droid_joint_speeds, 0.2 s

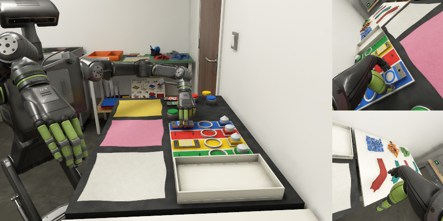R joints 95 41 -66 102 -113 96 -126, 528 -171 230, 0 0 -100, 100 0 0, 96, tips 15 -12 123, 21 106 124, 4 106 125, -13 107 122, -28 104 102. L joints -4 80 6 100 107 -64 -44, 412 413 35, 2 -3 -100, -67 74 -3, 45, tips 15 -15 124, 24 -75 125, 6 -75 125, -10 -43 56, -22 -42 51. Torso joints 347. Base. Camera 978 -369 494, -60 70 -38, 77 64 -2

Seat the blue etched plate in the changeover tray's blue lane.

[0.00, 0.00, 0.00, 0.00, 0.00, 0.00, 0.00, 0.00, 0.000, 0.000, 0.000, 0.000, 0.000, 0.000, 0.000, 0.000, 0.000, 0.000, 0.000, 0.000, 0.000, 0.000, 0.000, -0.01, -0.02, -0.02, 0.00, -0.02, 0.02, -0.02, 0.69, 0.000, 0.000, 0.000, 0.000, 0.000, 0.000, 0.000, 0.000, 0.000, 0.000, 0.000, 0.000, 0.000, 0.000, 0.000, 0.000, 0.000, 0.000, 0.00]
